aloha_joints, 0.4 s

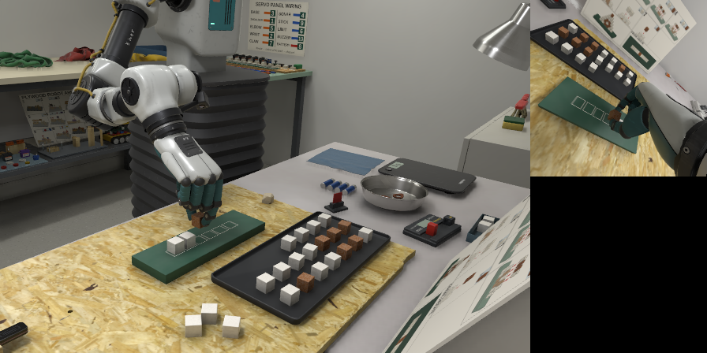R joints 17 35 99 38 -74 -2, 522 -398 75, 0 0 -100, 99 14 0, 7, tips 16 31 124, 16 60 125, 7 45 62, -10 42 56, -22 42 51. Torso joints 297. Base. Camera 1059 -803 399, -65 67 -35, 70 71 6
[0.303, 0.616, 1.729, 0.664, -1.283, -0.041, 0.08, 0.016, 0.031, 0.124, 0.016, 0.060, 0.125, 0.007, 0.045, 0.062, -0.010, 0.042, 0.056, -0.022, 0.042, 0.051, 0.297, 0.000, 0.000, 0.000]

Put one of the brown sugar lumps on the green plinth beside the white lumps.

[0.291, 0.596, 1.690, 0.652, -1.241, -0.069, 0.00, 0.017, 0.042, 0.121, 0.017, 0.050, 0.122, 0.007, 0.045, 0.062, -0.010, 0.042, 0.056, -0.021, 0.042, 0.051, 0.297, 0.000, 0.000, 0.000]
